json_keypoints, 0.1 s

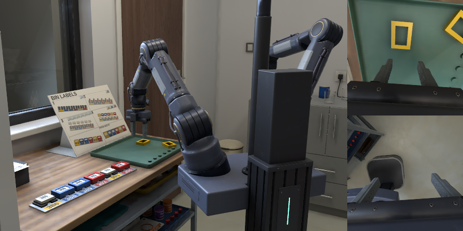R 337 -290 223, 0 0 -100, 0 -100 0, 110. L 543 270 63, 0 0 -100, -77 -64 0, 53. Base. Camera -1039 677 523, 92 -34 -22, -34 -94 0
{"right": {"points": [337.6, -290.2, 343.0, 337.4, -225.2, 223.0, 337.4, -355.2, 223.0]}, "left": {"points": [543.4, 270.3, 182.5, 515.0, 247.1, 62.6, 570.8, 293.7, 62.4]}, "base": [0.0, 0.0, 0.000]}

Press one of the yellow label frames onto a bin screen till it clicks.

{"right": {"points": [337.7, -290.2, 342.9, 337.5, -225.2, 222.9, 337.5, -355.2, 222.8]}, "left": {"points": [575.5, 246.2, 172.9, 547.6, 222.8, 52.9, 603.4, 269.4, 52.9]}}
